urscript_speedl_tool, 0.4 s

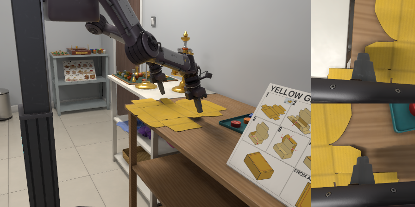R 213 400 1257, 31 94 16, 45 1 -89, 0. L 48 401 1587, 31 94 14, 44 -1 -90, 0. Base. Camera 456, 1 28 96, 100 -2 0

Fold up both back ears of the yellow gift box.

speedl(in_tool([-0.030, 0.030, 0.084, 0.27, -0.01, -0.01]), a=5) # right
rq_move(255) # right
speedl(in_tool([-0.030, -0.031, 0.086, -0.24, 0.00, 0.02]), a=5) # left
rq_move(255) # left
set_base([0.000, 0.000, 0.000])
